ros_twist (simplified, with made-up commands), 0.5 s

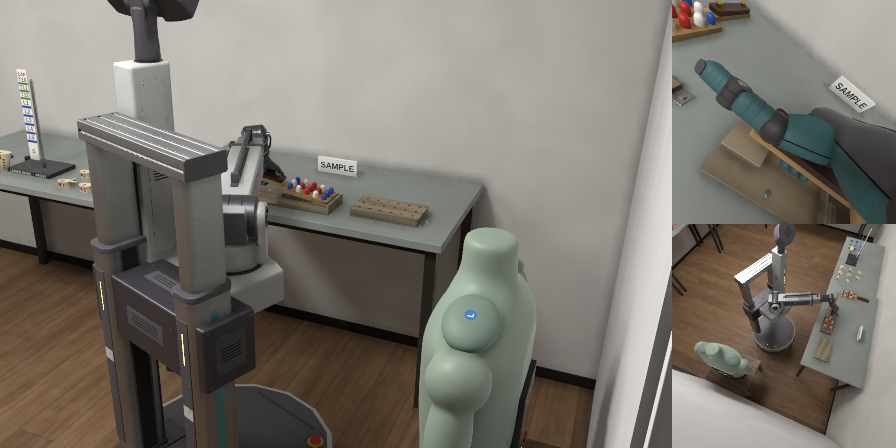R 505 417 811, -16 2 -99, 93 34 -14, 0, tips 122 21 42, 19 29 93, 5 30 93, -9 29 91, -38 121 81. Base. Camera -989 -1329 1673, 67 62 -40, 69 -73 2

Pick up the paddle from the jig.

twist: {linear: {x: 0.000, y: 0.000, z: 0.000}, angular: {x: 0.00, y: 0.00, z: 0.00}}
gripper: {position: 0.020}
thumb: {thumb_x: -0.085, thumb_y: -0.057, thumb_z: 0.121}
index: {index_x: 0.000, index_y: 0.000, index_z: -0.022}
middle: {middle_x: 0.000, middle_y: -0.005, middle_z: -0.038}
ring: {ring_x: -0.004, ring_y: -0.019, ring_z: -0.055}
little: {little_x: 0.006, little_y: -0.036, little_z: 0.034}
cmd_vel: {linear: {x: 0.000, y: 0.000}, angular: {z: 0.000}}
